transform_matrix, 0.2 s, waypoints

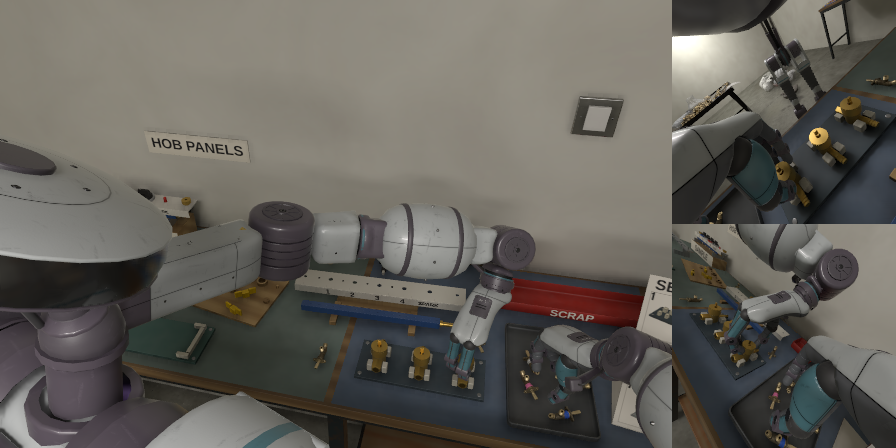R 689 -323 98, 3 12 -99, 70 70 11, 28, tips 21 24 153, 22 91 155, 9 54 93. L 681 -166 63, 1 0 -100, 100 8 1, 26, tips 22 -33 153, 35 -78 154, 8 -81 154. Base. Camera -62 -386 954, 66 47 -59, 56 -83 -3
right matrix: -0.712 0.701 0.029 0.689 0.699 0.705 0.121 -0.323 0.065 0.106 -0.992 0.098; gripper: 0.028; thumb: 0.021 0.024 0.153; index: 0.022 0.091 0.155; middle: 0.009 0.054 0.093
left matrix: -0.076 0.997 0.006 0.681 0.997 0.076 0.000 -0.166 -0.001 0.006 -1.000 0.063; gripper: 0.026; thumb: 0.022 -0.033 0.153; index: 0.035 -0.078 0.154; middle: 0.008 -0.081 0.154
base: 0.000 0.000 0.000

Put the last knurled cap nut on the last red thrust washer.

right matrix: -0.712 0.701 0.028 0.689 0.699 0.705 0.121 -0.323 0.065 0.106 -0.992 0.098; gripper: 0.027; thumb: 0.021 0.025 0.153; middle: 0.009 0.055 0.093
left matrix: -0.084 0.996 0.006 0.681 0.996 0.084 0.000 -0.166 -0.001 0.006 -1.000 0.062; gripper: 0.011; thumb: 0.021 -0.043 0.151; index: 0.034 -0.073 0.153; middle: 0.008 -0.075 0.152
